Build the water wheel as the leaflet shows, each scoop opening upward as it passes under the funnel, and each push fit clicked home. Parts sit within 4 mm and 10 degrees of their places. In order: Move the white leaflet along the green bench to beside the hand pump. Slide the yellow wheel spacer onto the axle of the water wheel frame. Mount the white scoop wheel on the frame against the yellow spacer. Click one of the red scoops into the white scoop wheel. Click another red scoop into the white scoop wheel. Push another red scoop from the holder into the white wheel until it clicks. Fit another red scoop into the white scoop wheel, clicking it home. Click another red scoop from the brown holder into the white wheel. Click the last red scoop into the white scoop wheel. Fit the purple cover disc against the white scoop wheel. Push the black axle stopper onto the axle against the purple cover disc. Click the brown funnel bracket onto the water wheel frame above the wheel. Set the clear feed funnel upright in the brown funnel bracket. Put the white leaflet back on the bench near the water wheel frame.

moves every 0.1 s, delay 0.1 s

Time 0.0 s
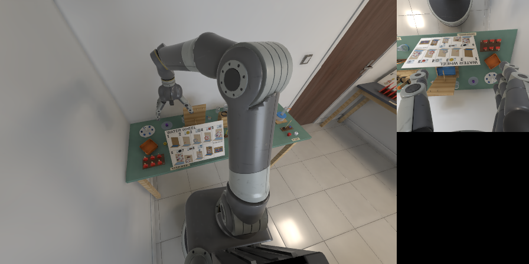C552 R466629381500600500401500485152t500408676i530590678m500590678r470590678e524534305

hold
R500497500
R500490500e500491500
R500484500e500482500
R500482500e500480501
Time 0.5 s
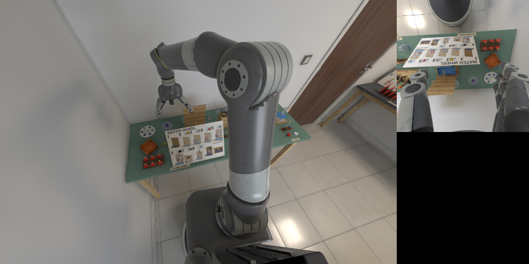C552 R466628381500600500401500485152t500408676i530590678m500590678r470590678e524535304

R500487499e500485501
R500494500
hold
hold
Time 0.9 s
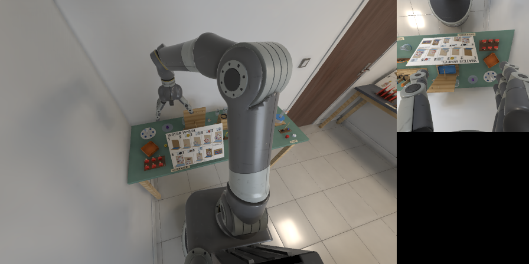C552 R466629381500600500401500485152t500408676i530590678m500590678r470590678e524534305

hold
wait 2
B500500496
B500500489
B500500480
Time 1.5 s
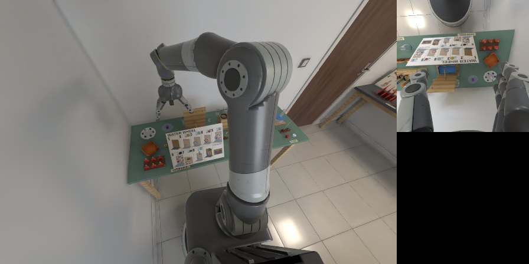C552 R466628381500600500401500485152t500408676i530590678m500590678r470590678e524534305

R502500500 B500500472
B500500464
B500500457
R501499501 B500500450
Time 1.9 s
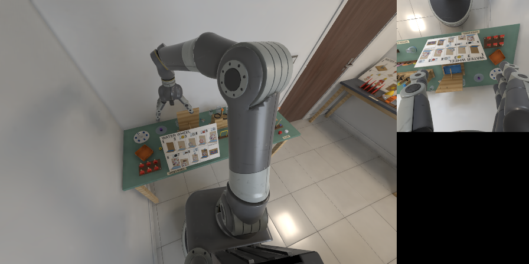C552 R467629381500600500401500485152t500408676i530590678m500590678r470590678e525534305

B500500444
B500500439
B500500433
B500500428
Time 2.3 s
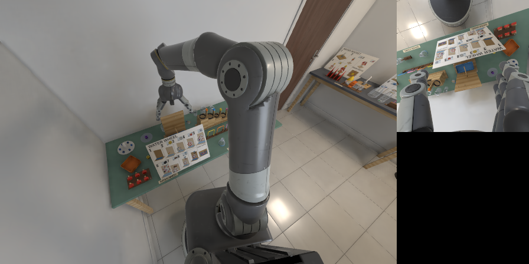C552 R467628381500600500401500485152t500408676i530590678m500590678r470590678e526534305

R501500500 B500500425
B500500422
B500500420
B500500418
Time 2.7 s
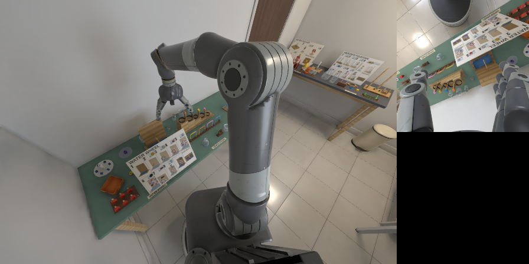C552 R467628381500600500401500485152t500408676i530590678m500590678r470590678e524534305

B500500418
B500500418
B500500419
B500500421
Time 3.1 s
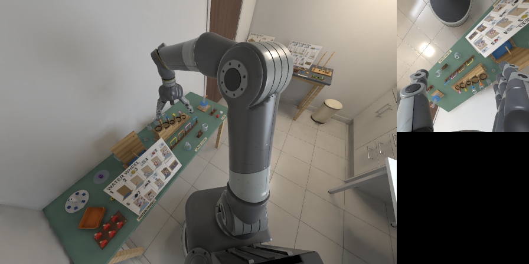C552 R467628381500600500401500485152t500408676i530590678m500590678r470590678e526534305

B500500424
B500500427
B500500431
B500500436
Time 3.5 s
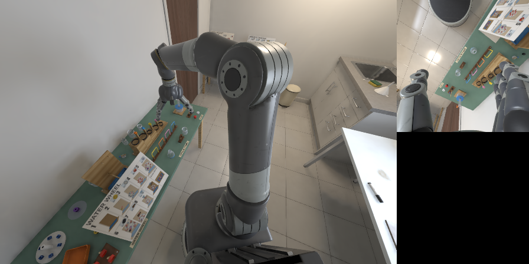C552 R467628381500600500401500485152t500408676i530590678m500590678r470590678e526534305

B500500442
B500500448
B500500454
B500500462
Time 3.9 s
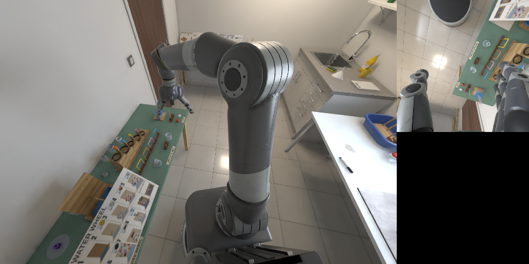C552 R467628381500600500401500485152t500408676i530590678m500590678r470590678e525534305

R499500499 B500500470
B500500477
B500500485
R499500500 B500500493
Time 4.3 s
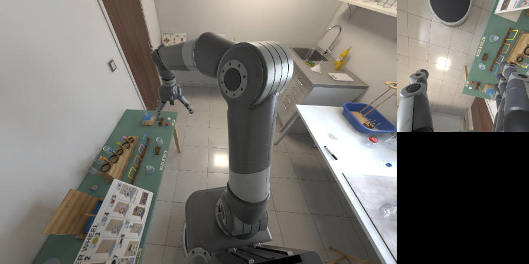C552 R467628381500600500401500485152t500408676i530590678m500590678r470590678e524534304

B503500500
B510500504
B519500508
B528500510
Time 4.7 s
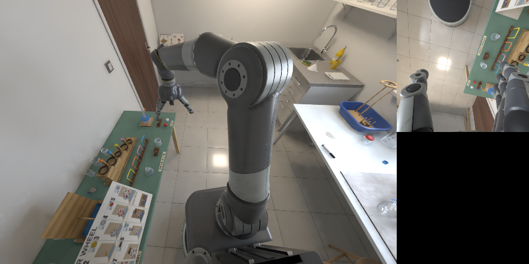C552 R466628381500600500401500485152t500408676i530590678m500590678r470590678e524534305

B536500513
B543501516
B549501518
B555501518
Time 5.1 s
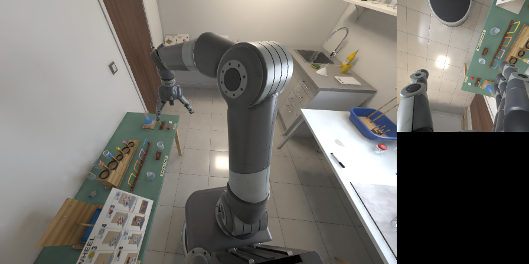C552 R466628381500600500401500485152t500408676i530590678m500590678r470590678e523534308

B560501520
R500500500 B564501523
R499500500 B567502523
B569502524
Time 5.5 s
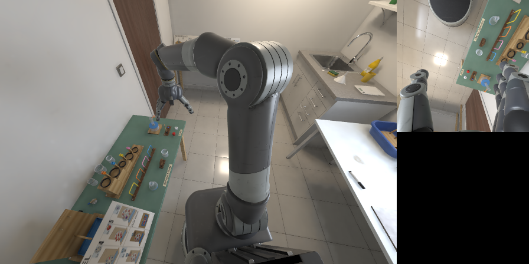C552 R466628381500600500401500485152t500408676i530590678m500590678r470590678e523534308

B570502523
B569502523
B568501523
B565501521
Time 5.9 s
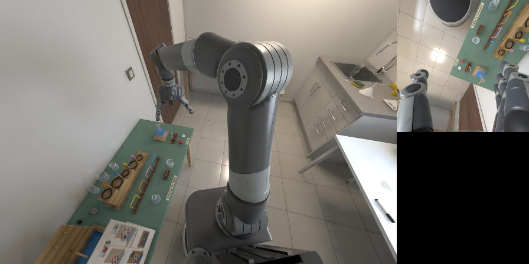C552 R466628381500600500401500485152t500408676i530590678m500590678r470590678e523534308

B561501522
B557501520
B551501518
R501500500 B545501516
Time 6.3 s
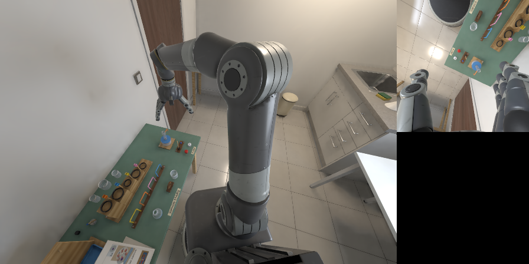C552 R466628381500600500401500485152t500408676i530590678m500590678r470590678e523534307

B537501512
B530501509
B522500506
R500499498 B513500504
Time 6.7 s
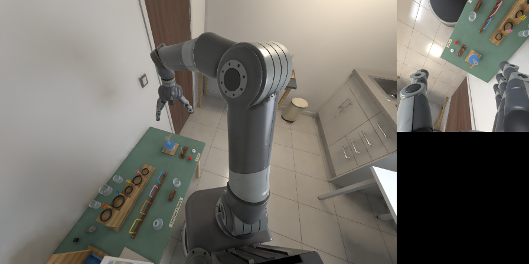C552 R467629381500600500401500485152t500408676i530590678m500590678r470590678e524534304

hold
hold
hold
hold
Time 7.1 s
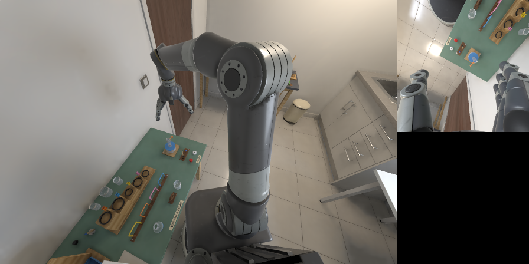C552 R466628381500600500401500485152t500408676i530590678m500590678r470590678e524534305

hold
hold
R500500498500499500500t500501500i500499500m500499500r500499500
R496501491500492499500t500509500i500491500m500491500r500491500
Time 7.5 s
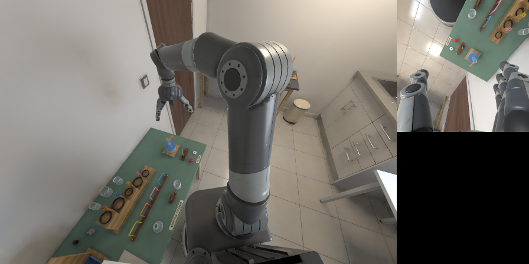C552 R466628381500600500401500485152t500408676i530590678m500590678r470590678e524534305

R491502482499484497500t500512500i500488500m500488500r500488500
R483503466499480496500t500511499i500489499m500489499r500489499
R476505453498478496500t500508499i500490499m500490499r500490499
R474506446498477497500t500507500i500489500m500489500r500489500
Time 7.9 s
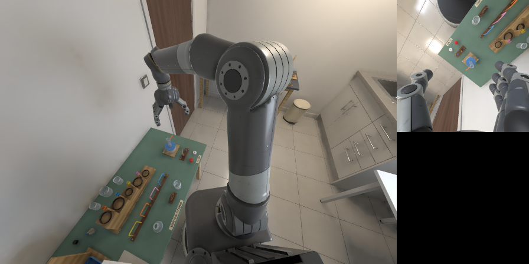C552 R461630370504600499408504462133t500420676i530577678m500577678r470577678e522532300

R473506444497478497500t500506500i500488500m500488500r500488500
R473507444497479497500t500507500i500488500m500488500r500488500
R473507443497480497500t500508500i500488500m500488500r500488500
R473508443497481498500t500508499i500488500m500488500r500488500
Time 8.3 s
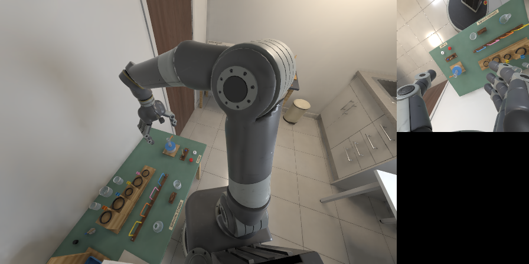C552 R449633345510600498426506433111t500428676i530562678m500562678r470562678e519530293

R473508443496481498500t500509499i500488500m500488500r500488500
R473508443496482498500t500509500i500488500m500488500r500488500
R473508444496482498500t500510500i500488500m500488500r500488500
R473509443496482498500t500511500i500488500m500488500r500488500
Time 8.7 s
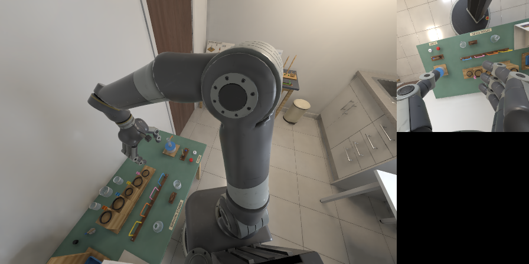C552 R438636320514599497448505415087t500437676i530548678m500548678r470548678e513531292

R473509443496482499500t500511500i500488500m500488500r500488500
R473509443496482499500t500511500i500495500m500495500r500495500
R473509443495482499500t500512500i500495500m500495500r500495500
R473510443495483499500t500512500i500497500m500497500r500497500
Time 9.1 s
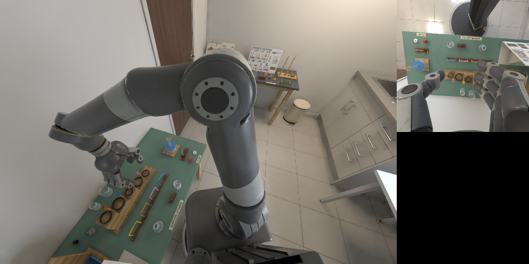C552 R426640295518598496474501403064t500449676i530537678m500537678r470537678e503535294

R474511443495483500500t500512500
R474511443495482500500t500503500i500497500m500497500r500497500
R474510443495482500500t500514497i500492498m500492498r500492498
R474511443495482500500t500502500i500499500m500499500r500499500
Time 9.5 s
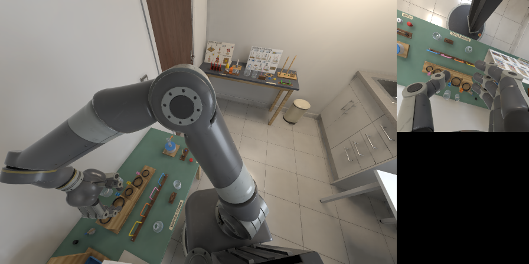C552 R414645269521598494501494400050t500460676i530533678m500533678r470533678e487543295

R474512444495483500500t500513497i500495499m500495499r500495499
R475512444495483500500t500499501i500504501m500504501r500504501
R475513444494482501500
R476514443494482501500
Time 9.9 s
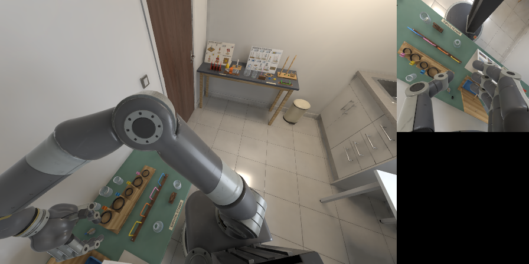C552 R403650244524597494528487405040t500468675i530531678m500531678r470531678e469554289

R476514444494482501500
R476515444494481501500
R476516444494481501500
R477517443493481502500
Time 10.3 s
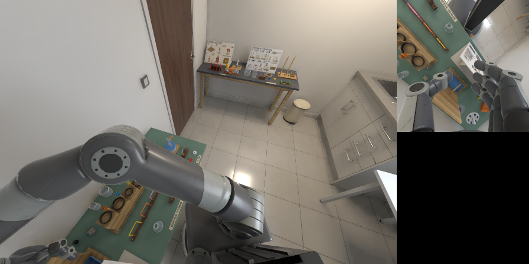C552 R393657219527596492553479418045t500465676i530533678m500533678r470533678e453569275

R478519443493480502500
R481521446493479502500
R483523449493479502500
R488523457493481502500
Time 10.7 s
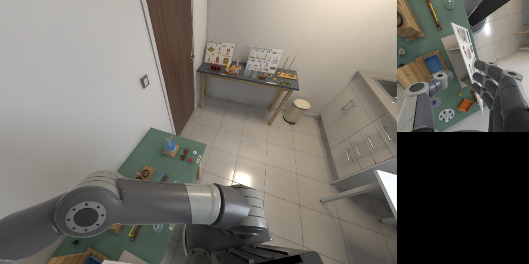C552 R384666195528595491576472441045t500465676i530533678m500533678r470533678e444587254

R493522466493483502500
R497517480495487502500
R500512490496492502500
R501507496497495501500
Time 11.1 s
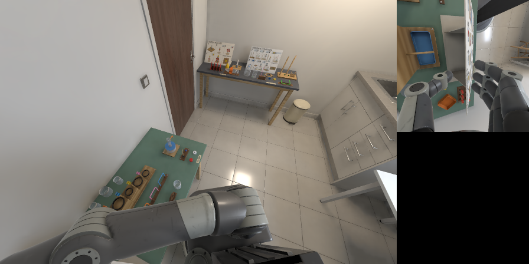C552 R382674182529595490587469462045t500465676i530533678m500533678r470533678e443596244

R502504499
R501502500500499501500
hold
hold
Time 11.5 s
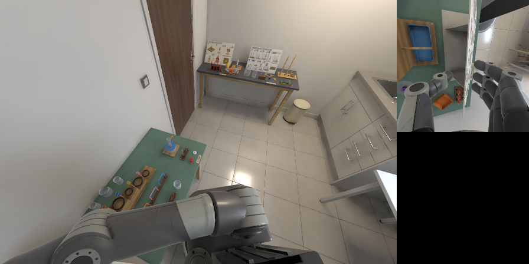C552 R383676181529595490589469467045t500465676i530533678m500533678r470533678e442596245

R500500500
hold
hold
hold
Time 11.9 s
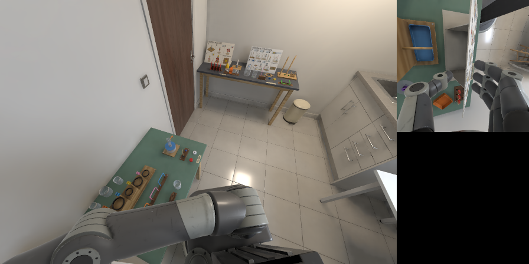C552 R382676181529595490589469466045t500465676i530533678m500533678r470533678e442596245

hold
hold
R505509498499500500500
R510518496
R512522496e496506510
